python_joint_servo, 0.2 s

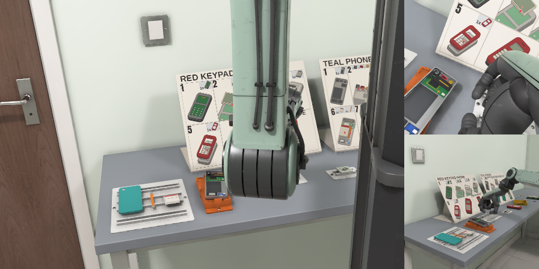R joints 90 -11 105 24 -63 -22, 188 -390 859, 19 7 -98, 36 -93 0, 15, tips 22 32 128, 23 80 131, 8 52 90, -13 48 79. Torso joints 790. Base. Camera 8 562 1350, 27 -89 -37, -96 -26 -6
arm.servo_j([1.564, -0.200, 1.827, 0.426, -1.093, -0.384])
arm.gripper.move(0.015)
arm.move_thumb(0.022, 0.032, 0.128)
arm.move_index(0.023, 0.080, 0.131)
arm.move_middle(0.008, 0.052, 0.090)
arm.move_ring(-0.013, 0.048, 0.079)
torso.move(0.790)
base.move(0.000, 0.000, 0.000)

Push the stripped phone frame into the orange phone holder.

arm.servo_j([1.573, -0.188, 1.838, 0.458, -1.139, -0.456])
arm.gripper.move(0.025)
arm.move_thumb(0.022, 0.024, 0.130)
arm.move_index(0.022, 0.089, 0.131)
arm.move_ring(-0.013, 0.049, 0.079)
